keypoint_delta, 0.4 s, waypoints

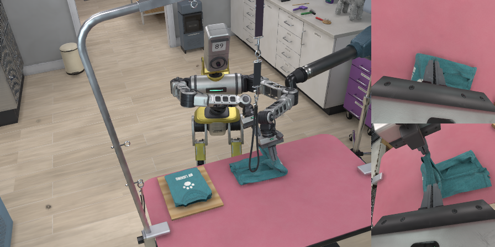R 287 1155 1494, 29 65 -70, -96 20 -21, 3. L 332 1168 1348, 19 94 -29, -96 12 -26, 3. Base. Camera 2189, -4 57 82, 100 8 0

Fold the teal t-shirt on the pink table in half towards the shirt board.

R466522490457505487465505499 L445520487507500500516496502
